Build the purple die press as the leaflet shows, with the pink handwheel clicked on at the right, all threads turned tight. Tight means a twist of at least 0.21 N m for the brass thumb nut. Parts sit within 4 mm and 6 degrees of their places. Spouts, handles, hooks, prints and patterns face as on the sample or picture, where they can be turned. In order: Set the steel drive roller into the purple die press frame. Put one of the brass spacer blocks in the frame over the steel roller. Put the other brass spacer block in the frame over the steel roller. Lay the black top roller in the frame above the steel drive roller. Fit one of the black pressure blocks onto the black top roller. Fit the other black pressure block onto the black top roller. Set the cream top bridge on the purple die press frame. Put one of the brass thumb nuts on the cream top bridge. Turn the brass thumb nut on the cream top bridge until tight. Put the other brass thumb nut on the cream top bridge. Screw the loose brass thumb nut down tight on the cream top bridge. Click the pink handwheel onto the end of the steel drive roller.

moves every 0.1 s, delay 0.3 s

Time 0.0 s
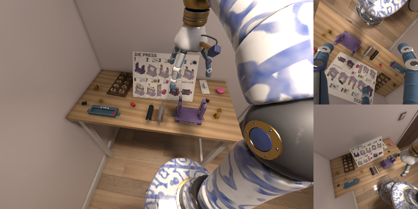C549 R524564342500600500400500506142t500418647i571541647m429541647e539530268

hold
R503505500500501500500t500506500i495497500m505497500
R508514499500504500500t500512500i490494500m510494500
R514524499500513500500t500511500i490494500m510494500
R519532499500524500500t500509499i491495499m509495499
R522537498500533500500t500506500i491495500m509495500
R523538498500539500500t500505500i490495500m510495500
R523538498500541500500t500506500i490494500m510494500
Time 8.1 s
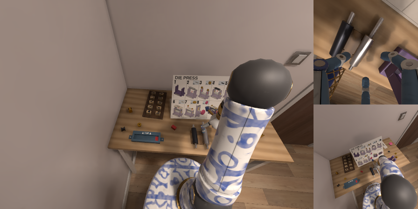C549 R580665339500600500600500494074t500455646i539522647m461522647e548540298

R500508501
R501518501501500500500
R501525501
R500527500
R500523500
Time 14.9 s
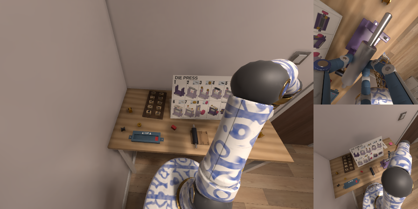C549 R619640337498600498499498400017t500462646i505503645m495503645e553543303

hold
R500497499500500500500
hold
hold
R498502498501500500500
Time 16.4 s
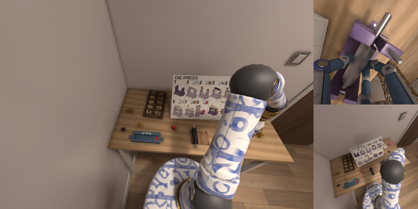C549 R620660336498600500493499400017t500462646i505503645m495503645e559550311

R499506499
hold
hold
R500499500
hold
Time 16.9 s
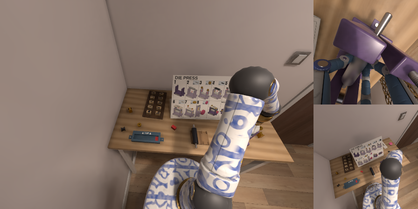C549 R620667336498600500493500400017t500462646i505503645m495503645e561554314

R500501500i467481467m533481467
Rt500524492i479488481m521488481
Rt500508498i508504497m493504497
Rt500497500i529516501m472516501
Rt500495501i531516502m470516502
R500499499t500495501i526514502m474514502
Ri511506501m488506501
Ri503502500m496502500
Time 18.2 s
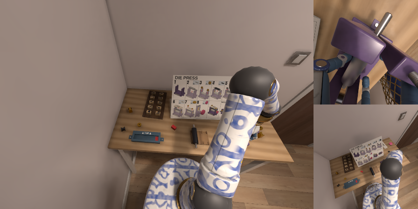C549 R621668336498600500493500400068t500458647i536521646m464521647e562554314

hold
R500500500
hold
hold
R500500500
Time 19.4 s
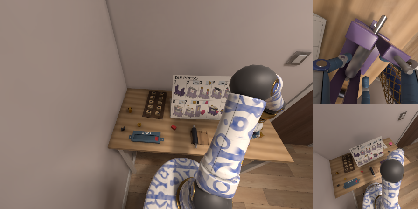C549 R620662336498600500493500400067t500459647i536521646m464521646e560551312

R518466487499497500500t500507499i492495499m508495499
R532475486500495500500t500498501i503501501m498501501
R545488492500494500500
R552501500500493500500
R553511507500493500500m498501500
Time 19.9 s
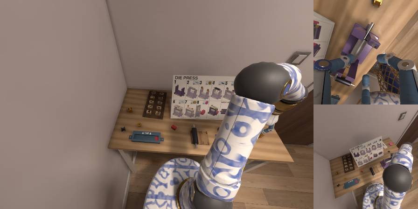C549 R624643334499600500495500400055t500464646i530518646m469518646e557545305

R550517511500493499500
R547524514501493498500
R540532514501493498500
R533540512501493499500
R522539509501494499500
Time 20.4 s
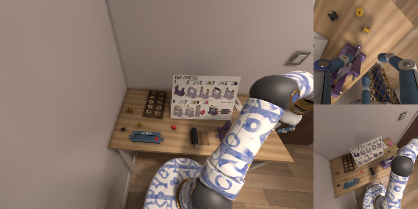C549 R652645335498600499509499400060t500462647i533519646m467519646e576558311

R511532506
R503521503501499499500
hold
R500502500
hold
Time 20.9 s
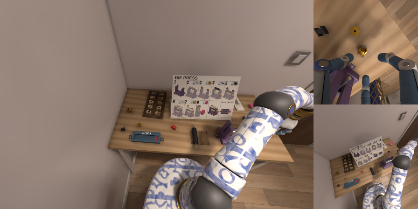C549 R664663340499600499518500402060t500462647i533519646m467519646e591575314

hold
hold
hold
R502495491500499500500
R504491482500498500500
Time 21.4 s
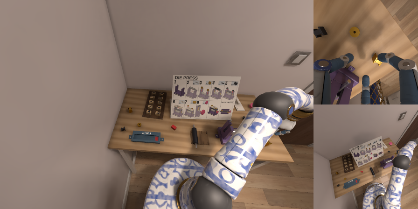C549 R665664340500600500518500402060t500462647i533519646m467519646e591576315

R507490471500497500500
R508494467500496500500
R507503475500497500500
R504511486500498500500
R501509495
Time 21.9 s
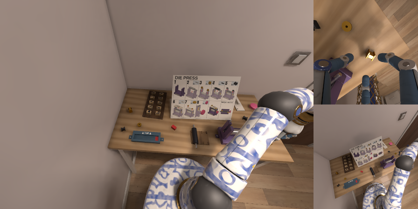C549 R667661331500600500521500402060t500462647i533519646m467519646e592573312

hold
hold
R500500500
R500501500
R500508499
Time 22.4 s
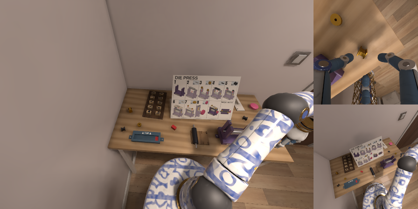C549 R668664326500600500524500403060t500462647i533519646m467519646e594572309

R500516498500499500500
R500522498
R500525499
R500522499
R500514499
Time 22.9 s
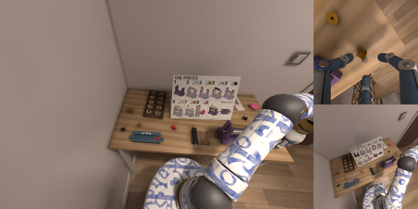C549 R668668325500600500525500403060t500462647i533519646m467519646e594574310

R499507499
hold
hold
hold
R501499501t500505500i496498500m504498500
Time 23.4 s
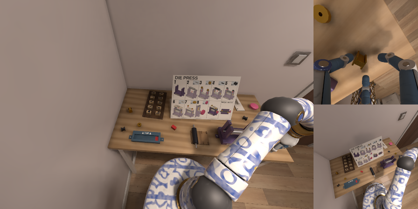C549 R668677325500600500525500403060t500462647i533519646m467519646e597578311

R501499501500500499500
R500500500t500505500i496498500m504498500
Rt500501500i496498500m504498500
R500501500t500499500i496498500m504498500
Ri496498500m504498500
R500501500i496498500m504497500
R500501500i496498500m504497500
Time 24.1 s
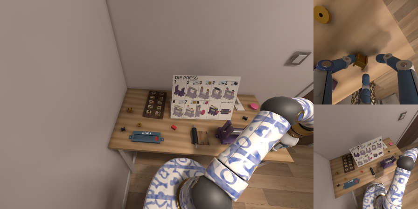C549 R668677325501600500525500403050t500467647i528516646m471517646e596577311

Ri496498500m504497500
Ri496498500m504498500
Ri496498500m504498500
Ri496498500m504498500
Ri496497500m504498500
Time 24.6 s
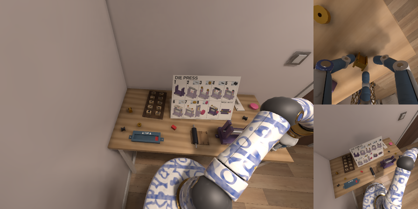C549 R668677325501600500525500403042t500466647i523513646m477513646e596578311

Ri496497500m504498500
Ri496497500m504498500
Ri496498500m504497500
Ri496498500m504497500
Ri496498500m504497500
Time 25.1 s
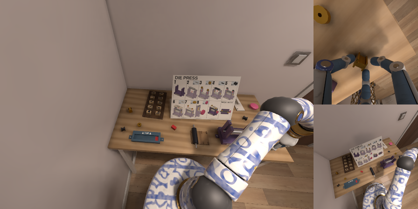C549 R668677325501600500525500403033t500466647i517510647m483510646e596578311

Ri496497500m504498500
Ri495497500m505497500
Ri495497500m505497500
Ri495497500m505497500
Ri495497500m505497500
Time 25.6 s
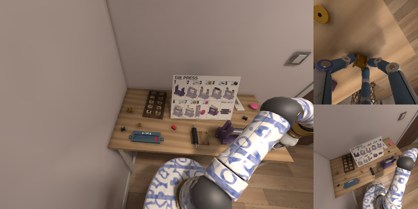C549 R668677325501600500525500403024t500466647i511506647m489506647e596578311

Rt500505499i495497497m505497497
Rt500510497i490494492m510494492
Rt500513496i487493490m513493490
hold
Rt500512497i487493492m513493492
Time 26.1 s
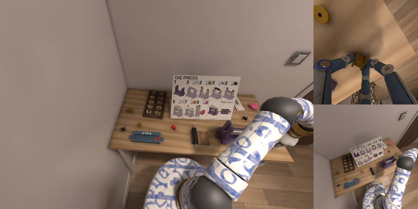C549 R668677325501600500525500403017t500465647i507503648m493504648e596578311

hold
hold
hold
R499489501
R497478502500498500500
R490465505500490500500
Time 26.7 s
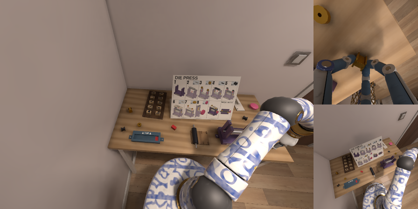C549 R668677325501600500525500403015t500467647i506504646m494504646e596578311

R482455509500480501500
R476449512501470502500
R472446514501462502500
R470447515501459501500
R469449516501459501500
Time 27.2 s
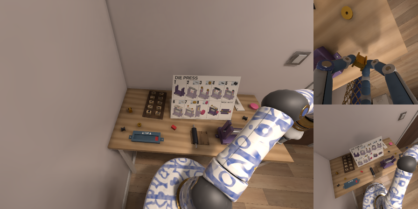C549 R663661328500600501544500410015t500468647i506504646m494504646e591569309

R468455516501462502500
R469465516501465502500
R474487513501471501500
R481506510501478501500
R489517506501485501500
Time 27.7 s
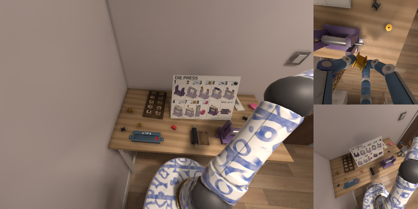C549 R647635336498600502592503461015t500468647i506504646m494504646e578552302

R495519503500491501500
R499512501500496501500
R500504500
hold
hold
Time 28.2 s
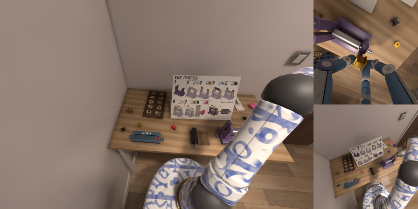C549 R640640340496600502600504492015t500468647i506504646m494504646e575549301

R499504500499499499500
R498510500
R498515500499499500500
R500518500
R500523500
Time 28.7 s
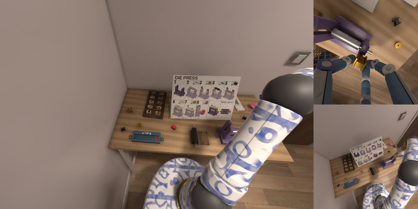C549 R639641340496600501600504493015t500468647i506504646m494504646e575550301

R500526500
R500523500
R500519500
R500513499
R500508499
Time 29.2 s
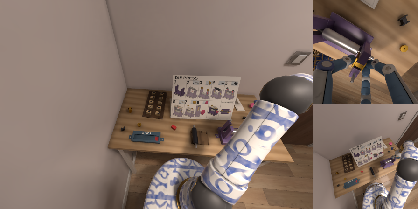C549 R639653340496600500600504494015t500468647i506504646m494504646e577553304

R500503500
R500501500
hold
hold
Rt500506498i493496496m507496496
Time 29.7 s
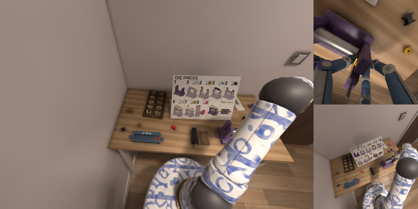C549 R639659340496600500600504493015t500468647i506504646m494504646e579556306

Rt500499500i499500500m501500500
Ri501500500m499500500
Rt500499500i501501500m499501500
Rt500499499i502501499m498501499
Rt500498500i502501500
Rt500492500i511506500m489506500
Rt500488500i520511500m480511500
Rt500492500i520511500m480511501
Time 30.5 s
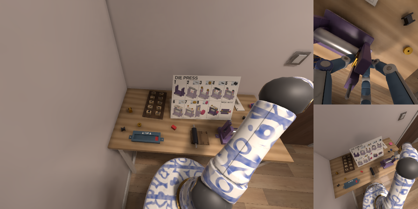C549 R639659340496600501600504494019t500465647i508505647m492505647e579556306

Rt500498500
Rt500502500
Rt500504500
Rt500504500
Rt500505500
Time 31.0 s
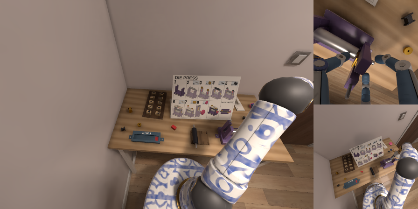C549 R639659340496600501600504494055t500454646i526515646m474515647e579556306

Rt500504500
Rt500505500
Rt500504500
hold
hold
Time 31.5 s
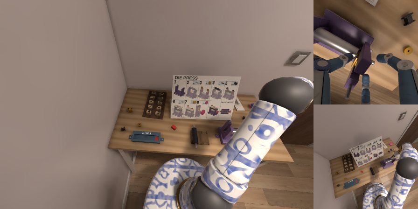C549 R639659340496600501600504494056t500461647i530518647m470517647e579556306

hold
R500490500
R500478500t500497500i502501500m497502500
R499469499i503502500
R498465500
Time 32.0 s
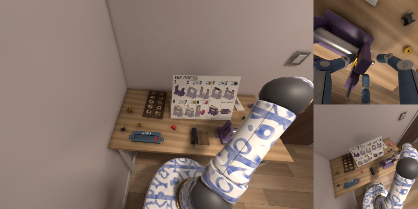C549 R639658340496600500600504494054t500465647i530518647m470517647e579556306

R490459503500498500500
R478456507500497500500
R461463511500494500500
R449474514500491500500
R442484517500487501500
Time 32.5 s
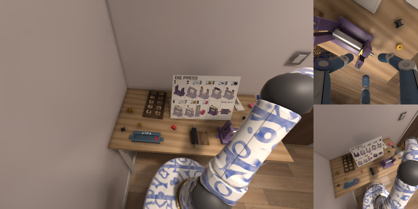C549 R636640340497600501600503495060t500462647i533519647m467519647e574550301

R439492518501484501500
R438497518501482501500
R438500517501480501500
R440502517501480501500
R440504517501480501500
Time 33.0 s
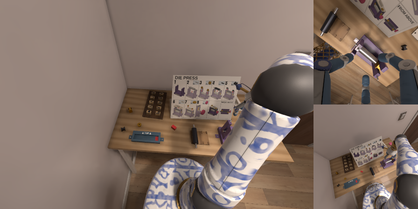C549 R608629349497600502598503517060t500462647i533520647m467519647e558539293

R439506517501479501500
R440507517501480501500
R440508518501480501500
R440509517502480501500
R441510517502480501500
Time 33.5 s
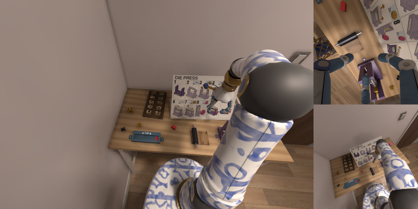C549 R575631358496600502585503553060t500462647i533520647m467519647e548536289

R441511517502480501500
R440511518502479501500
R439512517502479501500
R441512517502480501500
R441513517502480501500
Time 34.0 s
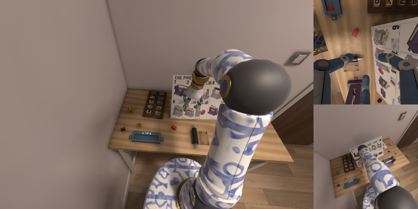C549 R542637367494600502559501580060t500462647i533520647m467519647e541537292

R440513517502480501500
R441514517502480501500
R442514517503480501500
R442514517503480501500
R441515516503480500500
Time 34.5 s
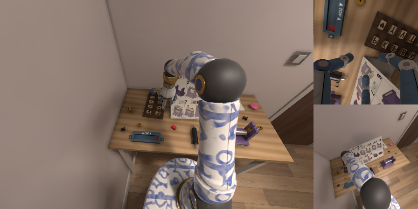C549 R510644376493600502525499597060t500462647i533520647m467519647e533542303

R441517517503480500500
R442517518503480501500
R444518517502480501500
R445519517502483501500
R450520516503487500500
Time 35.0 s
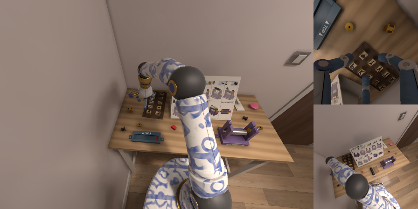C549 R478652385492600503487496599060t500462647i533520647m467519647e520555316

R464517511502492500500
R478514507501496501500
R491508504
hold
R500499501501500500500
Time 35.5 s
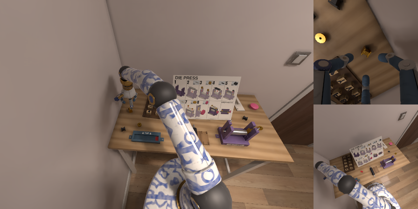C549 R453662392491600503463494593060t500462647i533520647m467519647e505576326

hold
hold
R500507503500502501500
R499516506500503501500
R498523507500503500500
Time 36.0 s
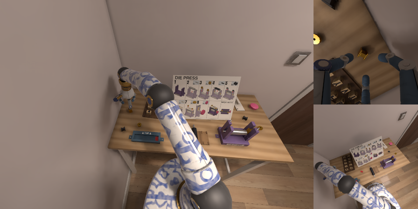C549 R451663393491599504463493593060t500462647i533520647m467519647e503579327

R498526505501502500500
R500522502
R501515500
R500507500
R500502500
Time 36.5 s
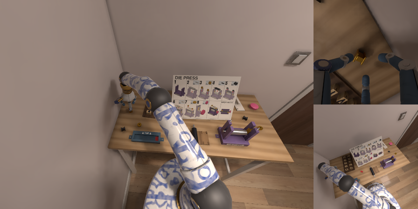C549 R450673395490599505467492594060t500462647i533520647m467519647e502585329

hold
hold
R500500500499500500500t500503500i498498500m503498500
Rt500505500i496497500m505497500
Rt500505500i496497500
R500501500t500505500i496498500m505497500
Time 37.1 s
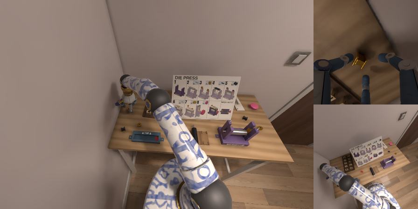C549 R451676395490599505467492594060t500462647i533520647m467519647e501587329

Rt500499500i496498500m505497500
R500501500t500498500i496498500m505497500
Ri496498500m505497500
R500501500i496498500m505497500
Ri496498500m505497500
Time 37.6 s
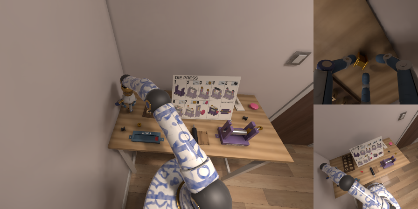C549 R450677395490599504467493594047t500468647i528516647m474515647e501588330

Ri496498500m505497500
Ri496497500m505497500
Ri496497500m505497500
Ri496497500m505497500
Ri496498500m505497500
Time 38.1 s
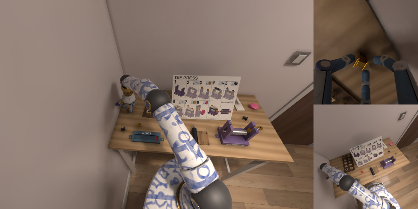C549 R450677395490599504467493594039t500465647i522513647m481511647e501588330

Ri495498500m505497499
Ri495498500m505497499
Ri495497500m505497500
Ri495497500m504497500
Ri495497500m505497500
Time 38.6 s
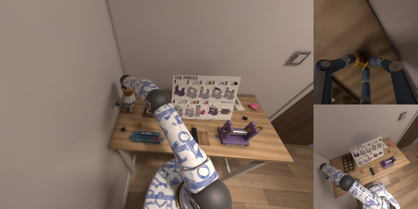C549 R450677395490599504467493594029t500465647i516509647m488507647e501588330

Ri495497500m501499499
Ri495497500
Ri495497500
Rt500503499i497498498m504497498
Rt500507498i492495494m510494495
